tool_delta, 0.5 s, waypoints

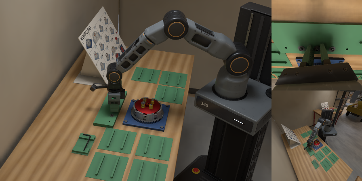R -60 1058 1409, 1 100 0, 0 0 100, 22. Base. Camera 1088, 2 56 83, 100 -4 0

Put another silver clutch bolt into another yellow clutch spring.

R500500501500500500488 B500500500
